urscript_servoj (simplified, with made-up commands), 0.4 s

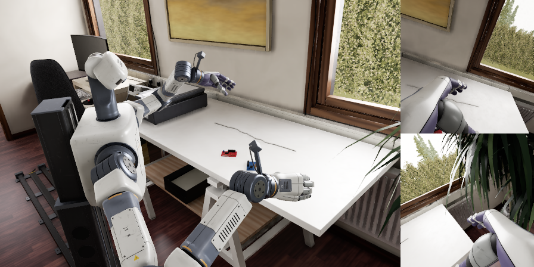R joints 28 68 -17 120 -114 46 -102, 565 -257 995, 31 76 -57, 94 -35 5, 96, tips 15 -12 123, 21 106 124, 4 106 125, -13 107 122, -28 104 102. L joints 70 63 -34 131 46 -99 119, 537 289 1132, 69 -40 -60, -53 -85 -4, 96, tips 15 12 123, 21 -106 124, 4 -106 125, -13 -107 122, -28 -104 102. Torso joints 588. Base. Camera 211 -967 1526, 13 90 -42, 98 -18 -7
right: servoj([0.4950, 1.1929, -0.3002, 2.0884, -1.9821, 0.8091, -1.7770])
right: rq_move(0)
right: set_thumb([0.015, -0.012, 0.123])
right: set_index([0.021, 0.106, 0.124])
right: set_middle([0.004, 0.106, 0.125])
right: set_ring([-0.013, 0.107, 0.122])
right: set_little([-0.028, 0.104, 0.102])
left: servoj([1.2182, 1.0928, -0.5903, 2.2835, 0.8094, -1.7287, 2.0854])
left: rq_move(0)
left: set_thumb([0.015, 0.012, 0.123])
left: set_index([0.021, -0.106, 0.124])
left: set_middle([0.004, -0.106, 0.125])
left: set_ring([-0.013, -0.107, 0.122])
left: set_little([-0.028, -0.104, 0.102])
set_torso([0.588])
set_base([0.000, 0.000, 0.0000])

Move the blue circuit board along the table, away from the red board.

right: servoj([0.4975, 1.1916, -0.3015, 2.0897, -1.9836, 0.8121, -1.7760])
left: servoj([1.2165, 1.0959, -0.5885, 2.2852, 0.8102, -1.7268, 2.0866])
set_base([0.000, 0.000, -0.2089])
